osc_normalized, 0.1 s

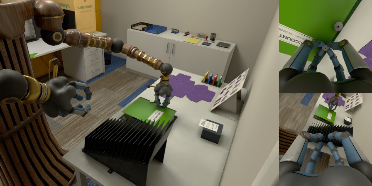R 533 -142 469, 14 78 -61, 86 -40 -31, 28, tips 0 -23 178, 24 1 179, 0 24 179, -23 0 179. L 705 529 81, 0 0 -100, -87 50 0, 18, tips 0 19 179, 19 1 179, 0 -19 179, -19 -1 178. Base. Camera 921 -642 896, -27 81 -53, 94 35 6

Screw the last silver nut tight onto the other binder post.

[0.000, 0.000, 0.000, 0.000, 0.000, 0.000, 0.72, 0.000, 0.000, 0.000, 0.000, 0.000, 0.000, 0.000, 0.000, 0.000, 0.000, 0.000, 0.000, 0.000, 0.001, 0.004, -0.002, 0.002, -0.275, 0.96, 0.000, 0.000, 0.000, 0.000, 0.000, 0.000, 0.000, 0.000, 0.000, 0.000, 0.000, 0.000, 0.000, 0.000, 0.000]
